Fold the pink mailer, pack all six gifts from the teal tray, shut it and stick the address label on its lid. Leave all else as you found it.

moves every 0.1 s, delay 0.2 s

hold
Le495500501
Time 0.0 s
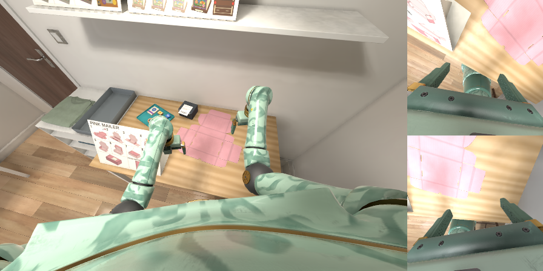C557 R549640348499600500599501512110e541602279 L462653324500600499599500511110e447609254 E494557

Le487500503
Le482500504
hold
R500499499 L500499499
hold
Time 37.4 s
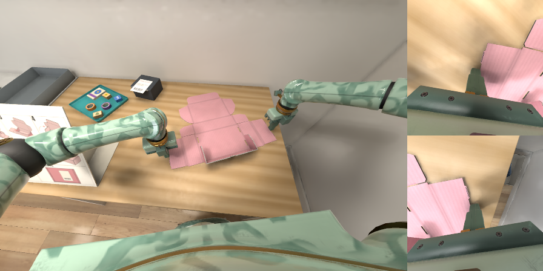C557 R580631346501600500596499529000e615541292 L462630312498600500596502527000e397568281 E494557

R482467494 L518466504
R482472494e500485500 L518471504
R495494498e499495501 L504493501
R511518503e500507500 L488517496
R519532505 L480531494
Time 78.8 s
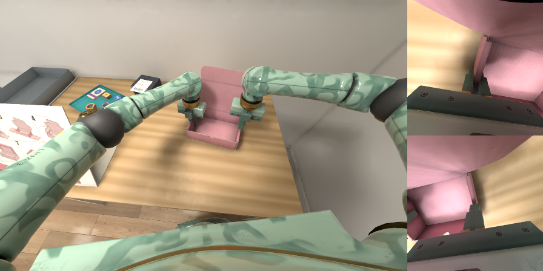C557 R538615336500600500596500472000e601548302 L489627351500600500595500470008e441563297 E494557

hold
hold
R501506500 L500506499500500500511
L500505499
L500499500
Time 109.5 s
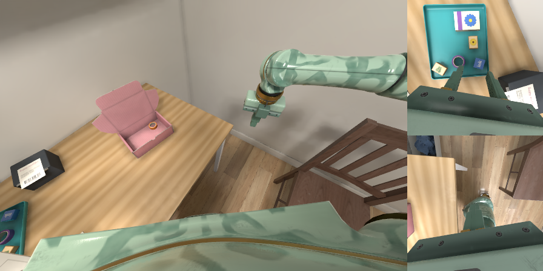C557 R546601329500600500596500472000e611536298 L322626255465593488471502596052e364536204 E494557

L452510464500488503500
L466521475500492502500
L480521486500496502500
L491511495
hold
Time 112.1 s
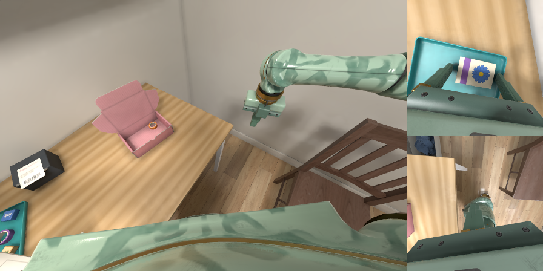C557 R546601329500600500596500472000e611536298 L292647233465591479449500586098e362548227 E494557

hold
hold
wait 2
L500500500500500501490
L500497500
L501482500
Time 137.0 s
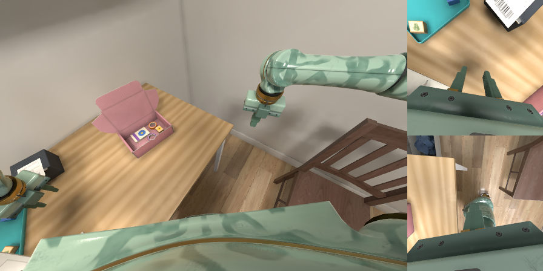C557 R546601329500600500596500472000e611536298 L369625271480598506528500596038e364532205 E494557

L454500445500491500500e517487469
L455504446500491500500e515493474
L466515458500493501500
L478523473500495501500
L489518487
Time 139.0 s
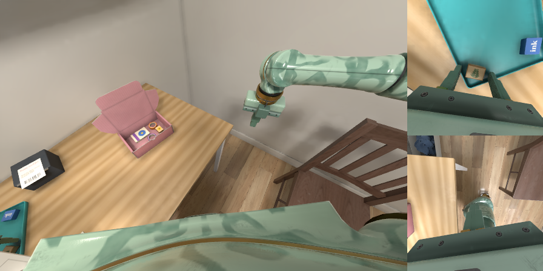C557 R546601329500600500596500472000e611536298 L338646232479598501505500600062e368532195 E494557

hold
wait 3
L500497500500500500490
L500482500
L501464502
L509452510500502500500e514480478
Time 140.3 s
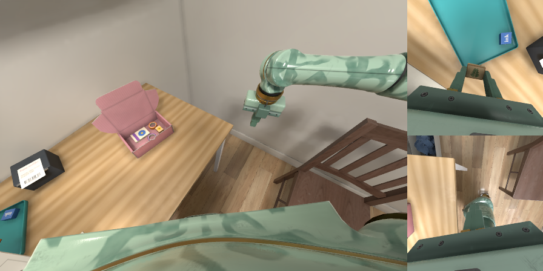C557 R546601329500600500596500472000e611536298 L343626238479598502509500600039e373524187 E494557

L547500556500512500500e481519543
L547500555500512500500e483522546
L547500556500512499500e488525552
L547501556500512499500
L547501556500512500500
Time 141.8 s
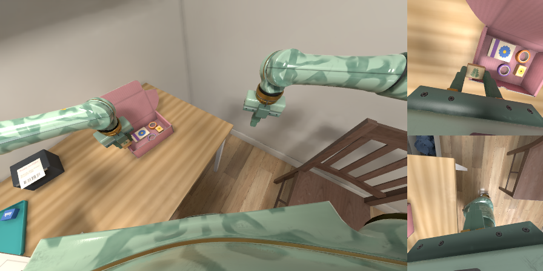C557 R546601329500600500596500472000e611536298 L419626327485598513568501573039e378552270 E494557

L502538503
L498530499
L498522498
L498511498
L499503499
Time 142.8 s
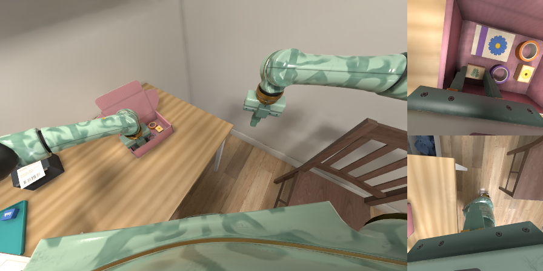C557 R546601329500600500596500472000e611536298 L425646335485598515572500569039e387564277 E494557

hold
L499489499
L500472500
L496457498500499500500
L488450492500497500500
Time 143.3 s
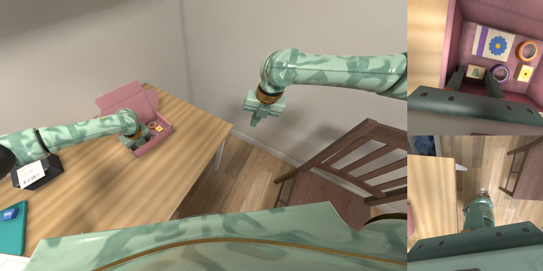C557 R546601329500600500596500472000e611536298 L425645334485598515572500569048e387563276 E494557

L473457481500493500500
L456476468499488500500
L445492460499485500500
L441498458499483500500
L440499457499483500500
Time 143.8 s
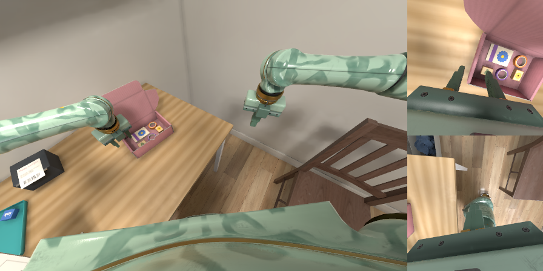C557 R546601329500600500596500472000e611536298 L411625325484598513563500578048e375552267 E494557

L441499457499484500500
L440499457500484500500
L441499457500484500500
L441499457499483500500
L441498458499484501500
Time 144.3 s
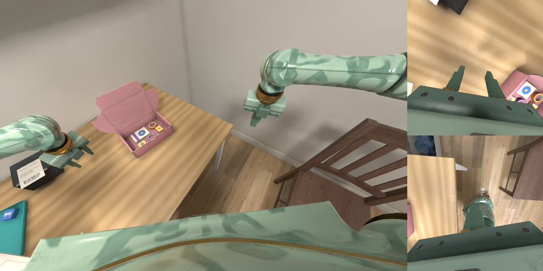C557 R546601329500600500596500472000e611536298 L380625303481598508538499593048e363545239 E494557

L441498458500484501500
L442498458500484501500
L442499458500484500500
L442499459500484500500e503492475
L442500458500484500500
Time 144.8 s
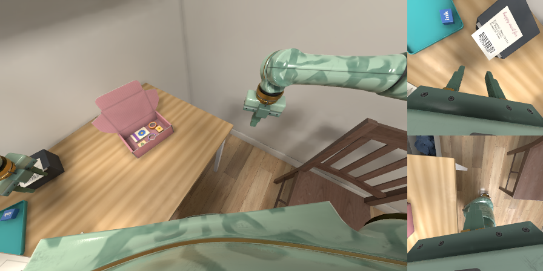C557 R546601329500600500596500472000e611536298 L349624281479598502509500600048e362536218 E494557

L442501458500484500500
L450509463499486501500
L465521474499490501500
L480522486500495501500
L492512495
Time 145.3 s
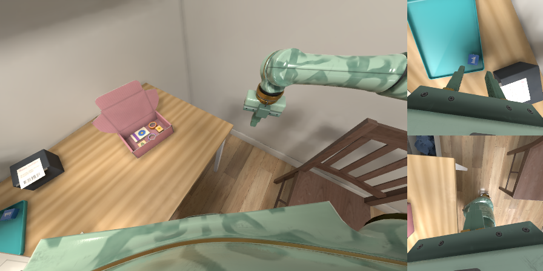C557 R546601329500600500596500472000e611536298 L321627261480598496482500598048e363533210 E494557

hold
L501499500
hold
L502506501500501500506
L506517503500503500500
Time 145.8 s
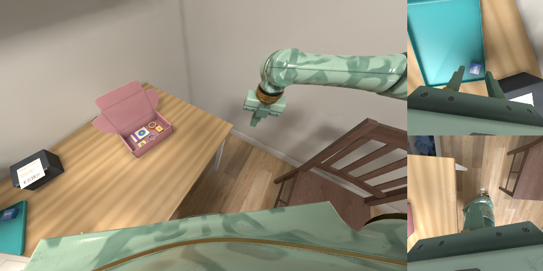C557 R546601329500600500596500472000e611536298 L317631259480598495479500598048e362535213 E494557

L507525503500504500500
L504525502500503500500
L501522501500502500500
L499518500
L498512500
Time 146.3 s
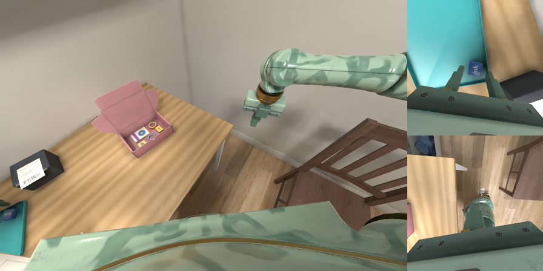C557 R546601329500600500596500472000e611536298 L319641260480598496483500599054e362538217 E494557

hold
hold
L500500500
L500500500
L500500500500500500471
hold
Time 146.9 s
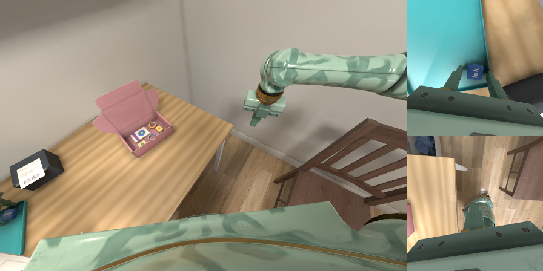C557 R546601329500600500596500472000e611536298 L318646260480598496484500599054e362541221 E494557

hold
hold
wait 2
L500491499
L501474500
L505459503500501500500
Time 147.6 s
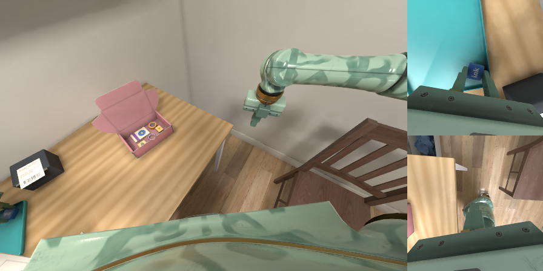C557 R546601329500600500596500472000e611536298 L318646260480598496484500599033e362541221 E494557

L513451507500503500500
L526457516500506500500e504489475
L542472526500510499500
L553486534500513499500
L557495536499514500500
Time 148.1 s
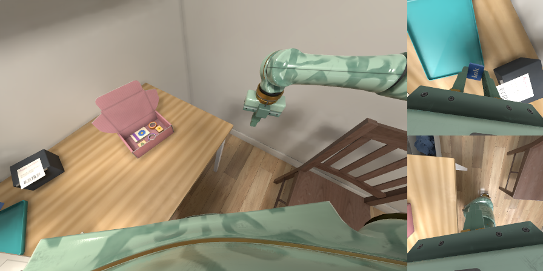C557 R546601329500600500596500472000e611536298 L324627263479598498488500599033e363534210 E494557

L558498538499514500500
L558499537500514499500
L558499537500514499500
L559498537500514499500
L558499538500514500500
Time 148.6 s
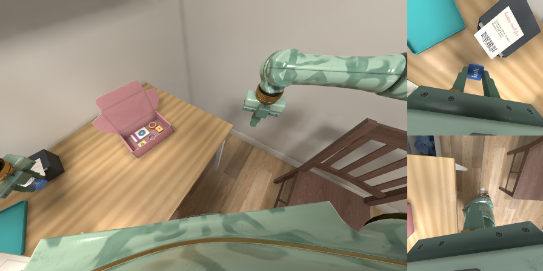C557 R546601329500600500596500472000e611536298 L356623284479598503515500599033e362536216 E494557

L556499539500514500500
L553499541500514499500e506514549
L551498543500514499500
L549498547501514500500
L547500550501514500500
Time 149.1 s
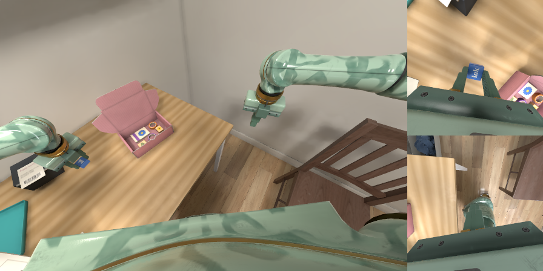C557 R546601329500600500596500472000e611536298 L383623302481598507537501593033e363544237 E494557

L543499553501514500500
L539499556501514500500
L536501557501514500500
L534504556501513500500
L527513547501511499500
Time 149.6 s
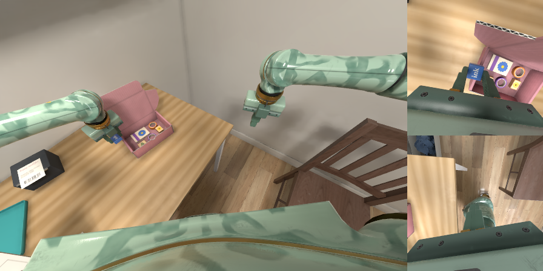C557 R546601329500600500596500472000e611536298 L406622329483598512560501580033e374550265 E494557

L515528531501507499500
L504538516501503500500
L498538507
L497531502
L497523500
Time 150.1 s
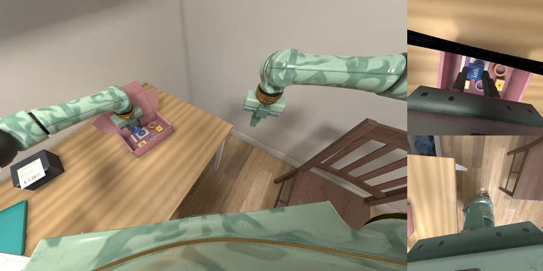C557 R546601329500600500596500472000e611536298 L418635350486598514572501570033e390559282 E494557

L497514499
L499506499
hold
hold
L499501499500500500515
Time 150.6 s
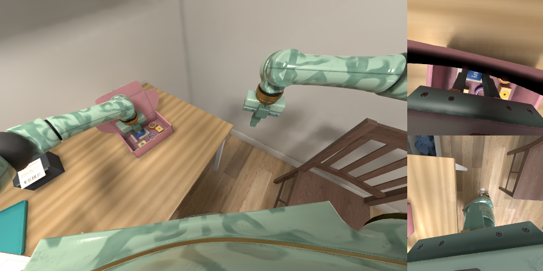C557 R546601329500600500596500472000e611536298 L418643350485598515572500570033e393564282 E494557

L499501499500500500507
hold
hold
L500492499
L501477498e492486501
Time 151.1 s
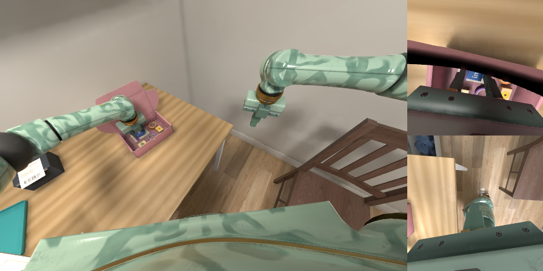C557 R546601329500600500596500472000e611536298 L418644350485598515572500570040e393564282 E494557

L502463496e488478500
L502454492499500499500
L498456480497500498500
L492468462495500495500
L486480448493500493500
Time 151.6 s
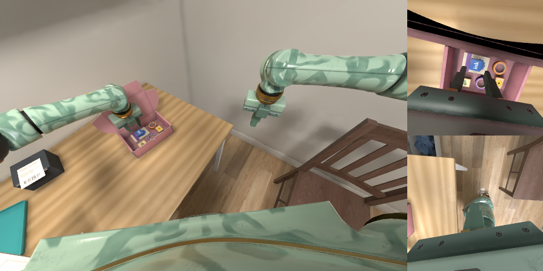C557 R546601329500600500596500472000e611536298 L418628348486598515572499570040e388557281 E494557

L484489441491500493500
L485493444491500493500
L487495453493500494500
L491497467495500496500
L496499483
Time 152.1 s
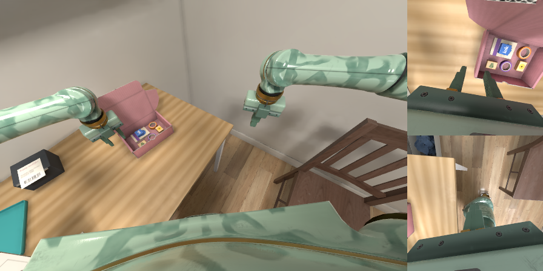C557 R546601329500600500596500472000e611536298 L412620324496600504572500569040e373549264 E494557

hold
hold
hold
B501499502
B503494508
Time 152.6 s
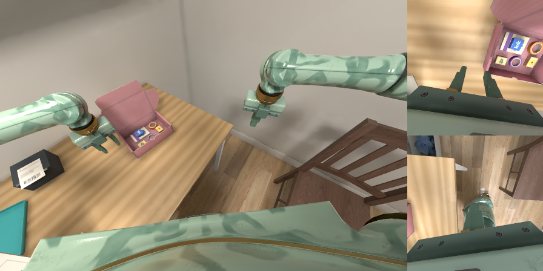C557 R546601329500600500596500472000e611536298 L410619316500600500572500569040e369548257 E494557

B507488517
B512481527
B516475537
B519469545
B522465552
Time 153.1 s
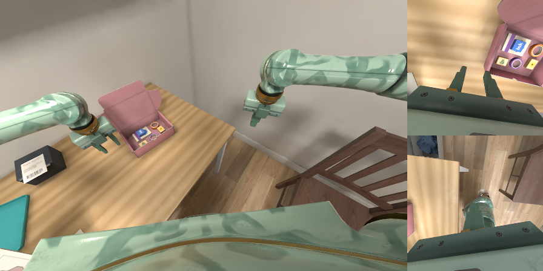C557 R546601329500600500596500472000e611536298 L410619316500600500572500569040e369548257 E494557

B525461558
B528458562
B530456565
B530454568
B530454568
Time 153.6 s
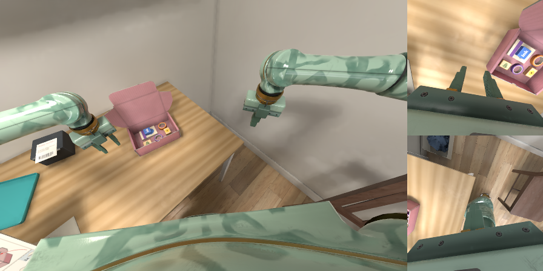C557 R546601329500600500596500472000e611536298 L410619316500600500572500569040e369548257 E494557

B530455566
B529457564
B527459561
B524463554
B520468547
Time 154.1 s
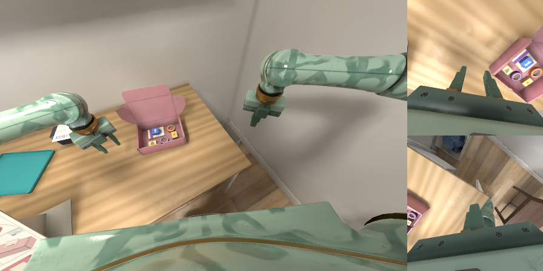C557 R546601329500600500596500472000e611536298 L409619316500600500572500569040e369548257 E494557

B517473540
B514478532
B510484523
B505491513
hold
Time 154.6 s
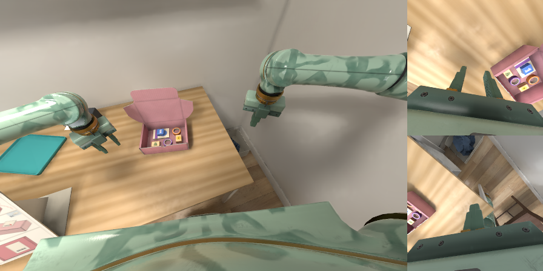C557 R546601329500600500596500472000e611536296 L409619316500600500572500569040e368548257 E494557

hold
hold
hold
E501499
E517493
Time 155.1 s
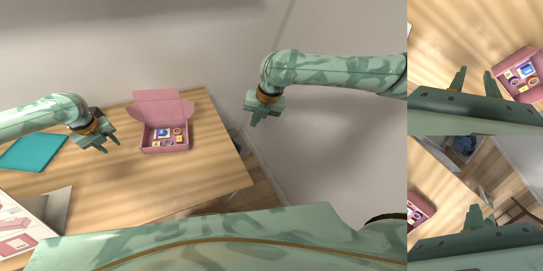C557 R546601329500600500596500472000e611536298 L410619316500600500572500569040e369548257 E494557

E544483
E573471
E588465
E580468
E553479
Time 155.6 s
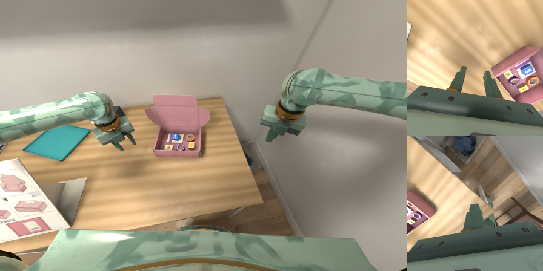C552 R563602318500600500589500454000e621537275 L427620330500600500584500555040e376549280 E504552

hold
hold
hold
hold
hold
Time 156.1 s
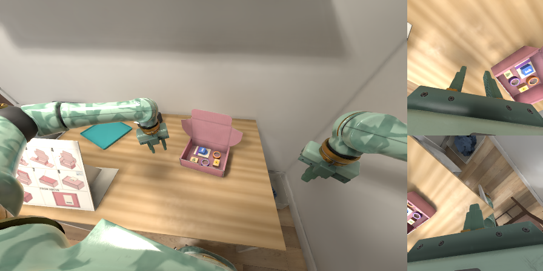C547 R581604299500600500576500435000e628539244 L451622343500600500594500534040e390551306 E518547

hold
R494500508506490502536 L510491501503513501460
R487500516513479503500 L520483503506527501500
R482501521517472504500 L528477504509537501500
R480500523519469505500 L530474505509540502500
R478500525520467506500 L532473505510542502500
R477500525521466506500 L533473505510543502500
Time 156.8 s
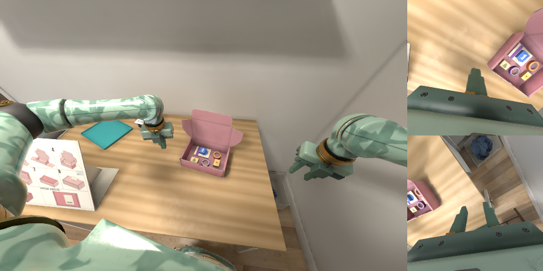C547 R578604303496599511587509451036e628543243 L457618344500600506600500509000e393550309 E518547

R477499524521466506500 L533473505510543502500
R477498523522466506500 L534472505510542502500
R476498523522465506500 L534473504510542501500
R476499522522465506500 L534473503510543501500
R476499522521466506500 L534473503510543502500
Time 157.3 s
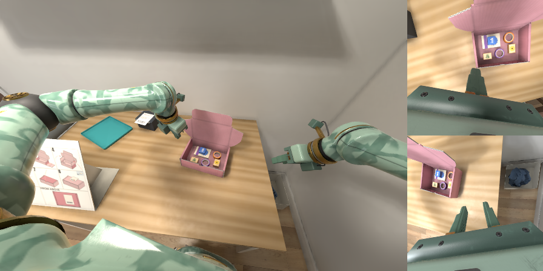C547 R565605317468587537594526521036e628553241 L476602347508597523572510432000e401549315 E518547

R476498523521467506500 L535473504510543502500
R478498526521467506500 L537473507510543502500
R480499529520469506500 L539475513509541501500
R484499536517473505500 L541483526507533501500
R488499542513478504500 L539492537506522501500
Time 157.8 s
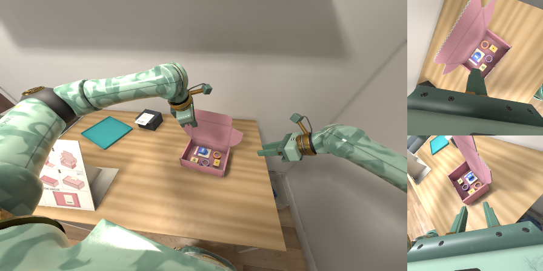C547 R553604330436568536560515579036e622564246 L495588349526593527503527404000e410548319 E518547

R494499542508487502500 L532499539504511500500
R500499536 L523503534
R502499521 L512503520501500499500
hold
hold
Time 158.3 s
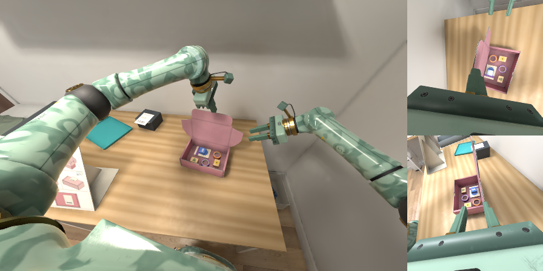C547 R547604348422557524530501595036e605569264 L512584363533592523469533411000e429549325 E518547

hold
hold
hold
R486506506 L510499500
R471514513501500500500 L519499499500499500500
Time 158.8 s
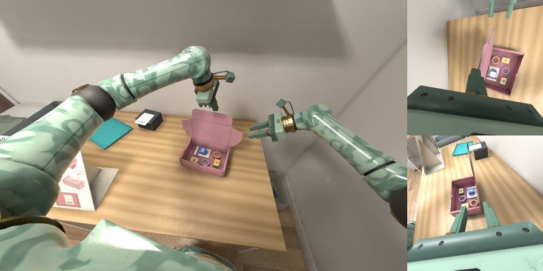C547 R548604351422557525531500595036e604569266 L514584367534591523469534411000e430549325 E518547

R463519516 L516499499
R464521515500500500500
R467519511
R472517508
R484511505
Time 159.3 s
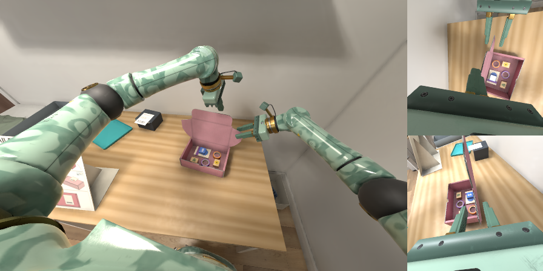C547 R537610356422557525530500595036e592572273 L519584367533591524470534411000e435549326 E518547

hold
hold
hold
hold
hold
